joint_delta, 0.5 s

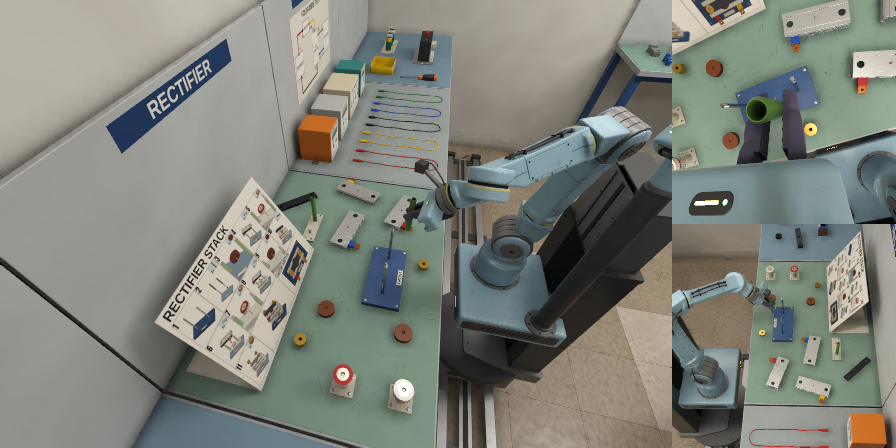R joints 8 -15 45 112 -47 58 -131, 392 199 1109, 72 -14 -68, -19 -98 0, 13. Torso joints 358. Base. Camera 416 805 1684, 18 -66 -73, -97 -24 -3

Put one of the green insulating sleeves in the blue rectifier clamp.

R494492498509505501502487 B500500500
